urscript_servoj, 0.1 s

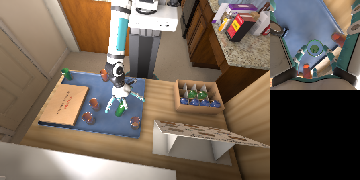R joints 10 52 98 30 24 -26, 642 -53 888, 19 18 -97, 97 -21 15, 158, tips 0 -118 127, 111 -36 129, 19 28 154, -69 95 129, -33 -11 153. Torso joints 806. Base. Camera 986 47 1552, -56 -6 -83, -14 99 2
servoj([0.1816, 0.9044, 1.7026, 0.5312, 0.4265, -0.4624])
rq_move(0)
set_thumb([0.000, -0.118, 0.127])
set_index([0.111, -0.036, 0.129])
set_middle([0.019, 0.028, 0.154])
set_ring([-0.069, 0.095, 0.129])
set_little([-0.033, -0.011, 0.153])
set_torso([0.806])
set_base([0.000, 0.000, 0.0000])

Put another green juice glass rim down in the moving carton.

servoj([0.1386, 0.9201, 1.7090, 0.3990, 0.4138, -0.3034])
set_index([0.111, -0.036, 0.130])
set_middle([0.016, 0.025, 0.153])
set_little([-0.030, -0.008, 0.153])
set_base([0.000, 0.000, 0.0001])
